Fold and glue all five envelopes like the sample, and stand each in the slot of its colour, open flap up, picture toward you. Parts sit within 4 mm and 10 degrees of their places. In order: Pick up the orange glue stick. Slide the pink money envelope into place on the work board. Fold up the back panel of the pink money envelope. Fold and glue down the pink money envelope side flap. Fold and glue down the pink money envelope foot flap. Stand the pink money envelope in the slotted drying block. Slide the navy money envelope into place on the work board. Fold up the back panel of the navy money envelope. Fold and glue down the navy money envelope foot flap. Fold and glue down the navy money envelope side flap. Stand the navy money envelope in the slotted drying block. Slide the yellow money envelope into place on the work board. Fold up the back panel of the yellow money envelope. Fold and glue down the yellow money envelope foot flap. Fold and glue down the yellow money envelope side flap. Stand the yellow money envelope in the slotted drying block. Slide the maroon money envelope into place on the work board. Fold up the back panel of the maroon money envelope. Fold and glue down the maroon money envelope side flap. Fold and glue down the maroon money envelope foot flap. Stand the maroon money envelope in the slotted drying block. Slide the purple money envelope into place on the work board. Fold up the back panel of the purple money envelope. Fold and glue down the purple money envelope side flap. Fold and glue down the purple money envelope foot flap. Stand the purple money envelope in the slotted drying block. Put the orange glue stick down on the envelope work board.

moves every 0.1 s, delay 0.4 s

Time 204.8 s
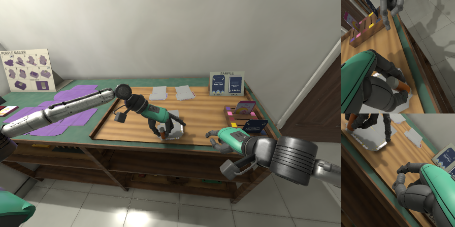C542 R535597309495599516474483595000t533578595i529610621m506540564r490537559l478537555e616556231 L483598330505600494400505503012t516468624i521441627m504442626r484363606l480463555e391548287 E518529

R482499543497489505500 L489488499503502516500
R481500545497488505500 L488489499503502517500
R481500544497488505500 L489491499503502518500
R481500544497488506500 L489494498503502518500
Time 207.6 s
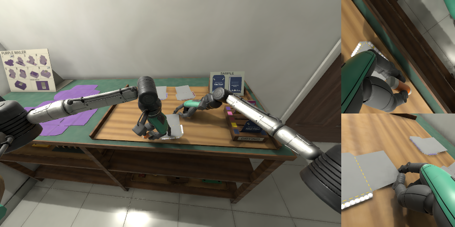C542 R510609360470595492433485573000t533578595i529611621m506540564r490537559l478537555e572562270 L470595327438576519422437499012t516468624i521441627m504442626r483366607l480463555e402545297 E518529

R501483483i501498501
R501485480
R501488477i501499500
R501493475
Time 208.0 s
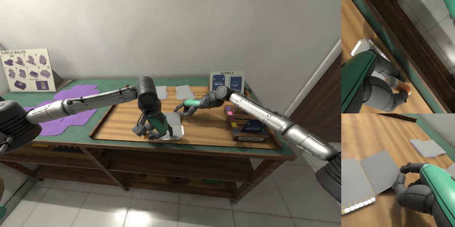C542 R510604356470595492433485573000t533578595i528610621m506540564r490537559l478537555e578560269 L469596327438576519422437499012t516468624i521441627m504442626r485358600l480463555e402545297 E518529

R501498474i500501500
R501502474499499501500i500501500
R501505477i500501500
R501507481
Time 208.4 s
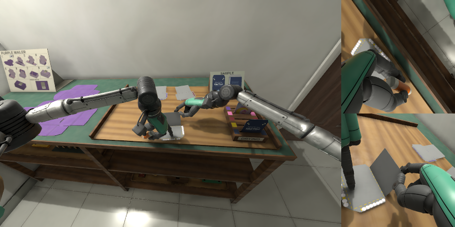C542 R510598348470595492433485573000t533578595i529608622m506540564r490537559l478537555e587559265 L469596327438576519422437499012t516468624i521441627m504442626r485357600l480463555e402544297 E518529

R500508485e509501492
R500508489 L499501500
R500505494 L499495498
R500503497 L498487495
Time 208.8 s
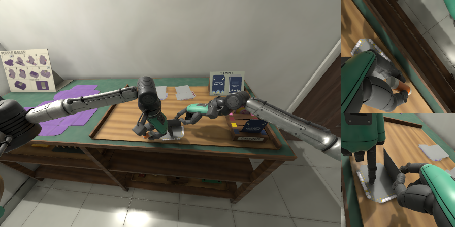C542 R511598337470595492433485572000t533578595i529610622m506540564r490537559l478537555e594560259 L469596327438576519422437499012t516468624i521441627m504442626r485357600l480463555e402544297 E518529

R500502498 L496481490r500502502
R500503497 L493479486
R500505496 L492483487
R500508496 L492488491
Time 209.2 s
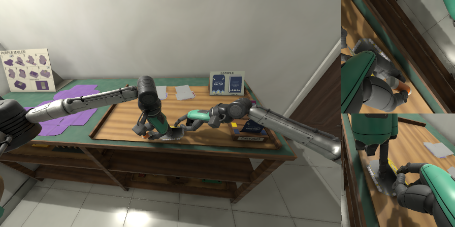C542 R511601332470595491433485572000t533578595i529610622m506540564r490537559l478537555e597561256 L469595327437576519423436500012t516468624i521441627m504442626r486357600l480463555e402544297 E518529

R501513496 L495493496
R501515496 L498498500499500500500
R500515498 L500501506494501501500
R500512499 L501502511489503501500
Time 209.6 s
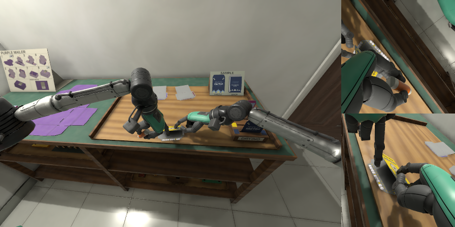C542 R511602331470595491432485572000t533578595i529610622m506540564r490537559l478537555e597562255 L467587322437575519424435500012t516468624i521441627m504442626r486359602l480463555e399542296 E518529

R500508499 L502502514487504501500
R500505498 L502502515487504501500
R499504490i498497501 L502502516487504501500e516499511
R499503481 L502502516488504502500
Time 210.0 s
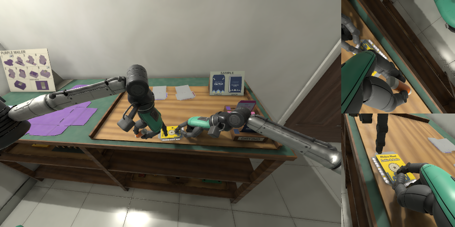C542 R511608330470595491432485572000t533578595i529610622m506540564r490537559l478537555e597564253 L465586322436575516424435503012t516468624i521441627m504442626r486359602l480463555e399541295 E518529

R499503475 L502502515488504501500
R499502475i499493502 L502503513488504501500
R499502483i499493503 L502509508493502501500
L502515503
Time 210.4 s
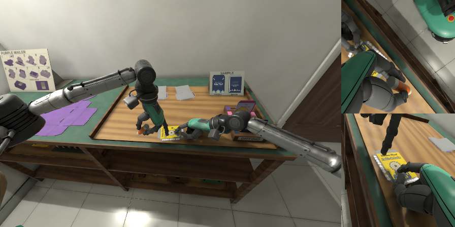C542 R511610328469595492433484572000t533578595i529614620m506540564r490537559l478537555e598565252 L466587327436577505426436520012t516468624i521441627m504442626r486359602l480463555e405542300 E518529

L501516500500500500500
R500501499i500491503 L500513500
R499495499i500490503e501494504 L500507500
R498488498500500498500i500490503 L499506499
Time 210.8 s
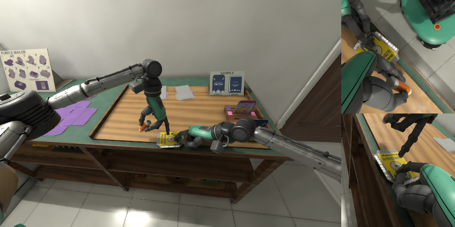C542 R510610320469595492433484572000t533578595i529613619m506540564r490537559l478537555e602565247 L467589332435576496428439533012t516468624i521441627m504442626r486359602l480463555e411543303 E518529

R494488493504505496500i499493502 Lr497499499
R490492486508510495500i500502500
R487496481511512494500i500505499 Lr496500500
R487498481512512494500i501506498
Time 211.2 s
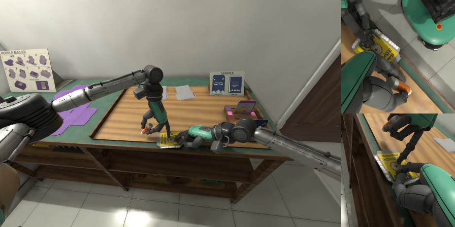C542 R510609320469595492433484572000t533578595i529609621m506540564r490537559l478537555e602564248 L468593333436577496427440533012t516468624i521441627m504442626r487360603l480463555e412545303 E518529

R487500483512512494500
R487503484512513494500
R487504484512513494500e484524497
R487505484512513494500e480524499
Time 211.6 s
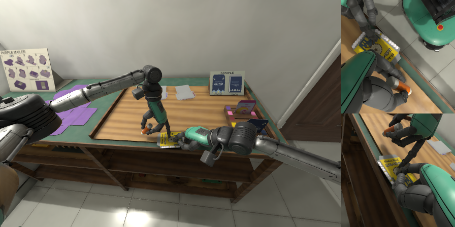C542 R507605315476597505441481578000t533578595i528606623m506540564r490537559l478537555e604564246 L468593333437578496426441533012t516468624i521441627m504442626r487359602l480463555e411545303 E518529

R487505484512513493500e477525499
R488505484512512494500e475524499
R492502490508507496500
R497501497503503498500
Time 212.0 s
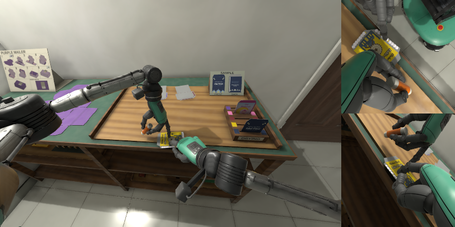C542 R502606308487596525454472584000t533578595i529610621m506540564r490537559l478537555e599574244 L468593333437578496426441533012t516468624i521441627m504442626r487359602l480463555e411545303 E518529

hold
hold
hold
hold
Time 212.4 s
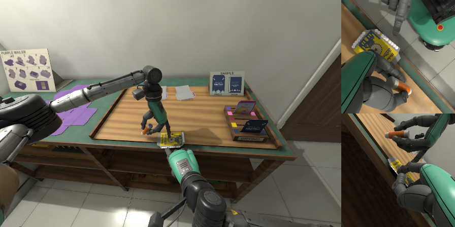C542 R498608303499591541465462586000t533578595i529610621m506540564r490537559l478537555e591583243 L468594333437578497426441533012t516468624i521441627m504442626r487359602l480463555e411545303 E518529

R500501501
hold
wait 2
R504507501
R507515502
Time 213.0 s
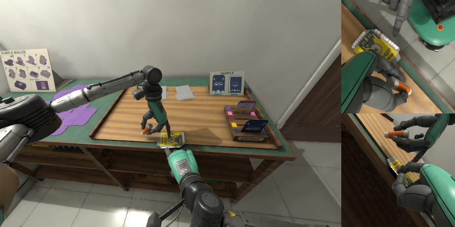C542 R498608303500591541466462586000t533578595i529610621m506540564r490537559l478537555e590583243 L468594333437578497426441533012t516468624i521441627m504442626r487359602l480463555e411545303 E518529

R506516502
R503511503
R501506505
R500502506
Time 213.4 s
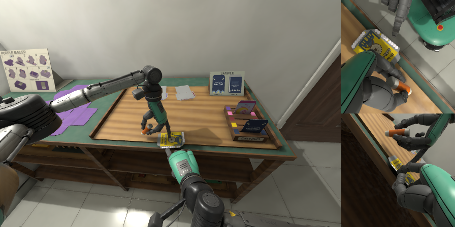C542 R499610303500591541466462586000t533578595i529610621m506540564r490537559l478537555e591583243 L468594333437578497426441533012t516468624i521441627m504442626r487359602l480463555e411545303 E518529

R500500506
R500499506
R500497505
R500495503
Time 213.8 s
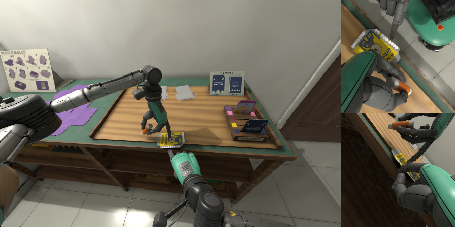C542 R500614305500591541466462586000t533578595i529610621m506540564r490537559l478537555e592584241 L468594333437578497426441533012t516468624i521441627m504442626r487359602l480463555e411545303 E518529

R500494503i499500500
R500494504
R500495505i499501500
R500496505
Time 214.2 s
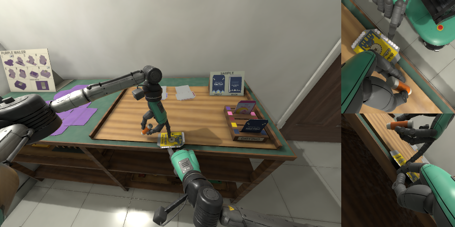C542 R500614307500591541466462586000t533578595i529609621m506540564r490537559l478537555e591584242 L468594333437578497426441533012t516468624i521441627m504442626r487359602l480463555e411545303 E518529

R500497506
R501498508i500504499e500496505
R501500508
R501501508i499507498
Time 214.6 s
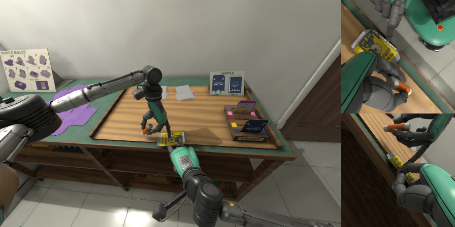C542 R500611308500591541465462586000t533578595i529607622m506540564r490537559l478537555e591583243 L468594333437578497426441533012t516468624i521441627m504442626r487359601l480463555e411545303 E518529

R501503507
R501505506i499508498
R500507504i499509497
R501507503
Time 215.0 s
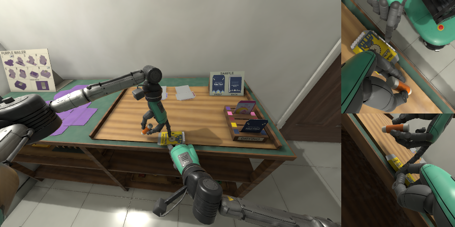C542 R500611310500591541465461585000t533578595i529603624m506540564r490537559l478537555e591582244 L468593333437578497426441533012t516468624i521441627m504442626r484359601l480463555e411545303 E518529

Ri499512495
R501501503i498509496
R500494503i498510496
R501487504499500501500i498510496
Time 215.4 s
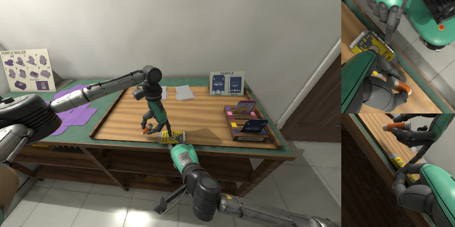C542 R500613311500591541465461585000t533578595i529605623m506540564r490537559l478537555e590582244 L468593333437578497426441532012t516468624i521441627m504442626r482358601l480463555e411545303 E518529

R509487505496498506500i498511495
R518493505493496512500i499511495
R523498506490495515500i500503499
R521498510490494515500i501495502
